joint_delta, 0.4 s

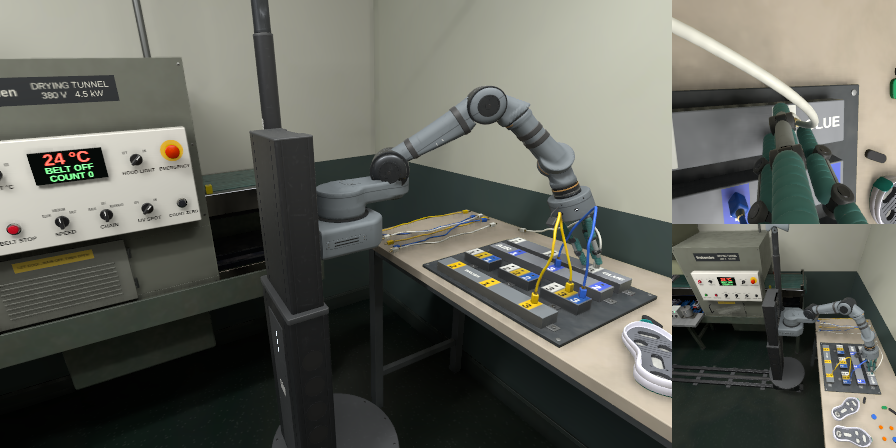R joints 1 33 49 87 -16 22 -77, 660 -333 918, 31 -29 -90, 65 -63 43, 24. Torso joints 792. Base. Camera -355 -874 1385, 39 86 -34, 90 -43 -5

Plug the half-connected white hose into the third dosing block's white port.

R535452418527601608444506 B500500500
